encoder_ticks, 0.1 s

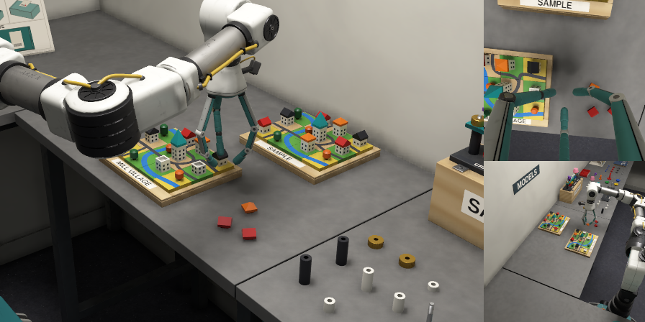R joints 98 85 -82 100 -88 100 -51, 445 -464 90, 0 1 -100, -41 -91 0, 37, tips 0 -25 199, 22 12 200, -22 12 200. Torso joints 278. Base. Camera -402 -1537 833, 56 67 -48, 77 -63 1
3164,3015,1111,3184,1047,3186,1471,37,0,-25,199,22,12,200,-22,12,200,278,0,0,2048

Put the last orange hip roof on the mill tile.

3130,3042,1102,3111,1024,3147,1335,37,0,-24,199,21,13,200,-22,12,200,278,0,0,2048
